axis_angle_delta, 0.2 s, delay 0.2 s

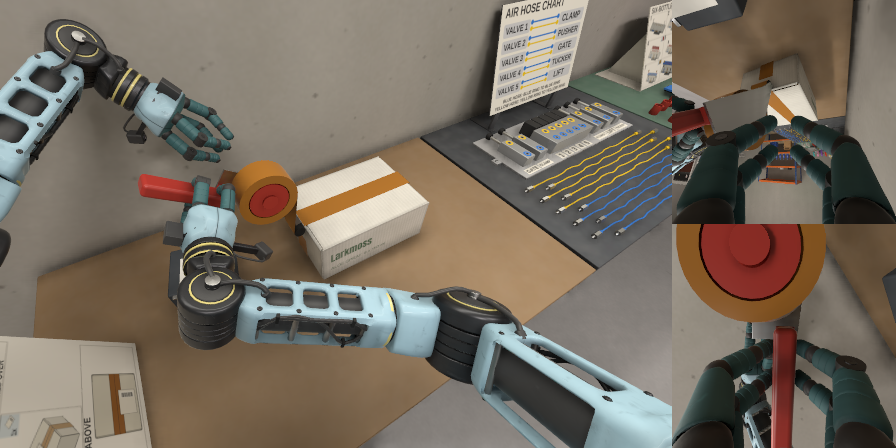R 487 212 249, 93 33 -13, -29 49 -82, 16, tips 20 -15 129, 19 17 130, -19 15 129, -19 -17 130. L 608 217 263, 6 -70 -71, 100 8 0, 13, tips 18 15 131, 19 -15 131, -19 -14 131, -19 15 131. Base. Head 0 49. Camera 133 3 588, 66 0 -75, 0 -100 0

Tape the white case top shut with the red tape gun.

right position: 0.9 -1.3 0.7; rotation: -0.78 -0.61 -0.15 1.1; gripper: 0.1; thumb: 0.0 1.6 -0.7; index: -0.2 -2.9 -1.5; middle: -0.2 -2.9 -1.6; ring: -0.2 2.8 -1.5
left position: 0.0 0.1 0.0; rotation: 0.99 -0.10 0.01 0.1; gripper: 1.3; thumb: 0.0 -0.1 0.0; index: 0.0 0.0 0.0; middle: 0.0 0.0 0.0; ring: 0.0 0.0 0.0
base: 0.0 0.0 0.0
head: -0.1 0.0
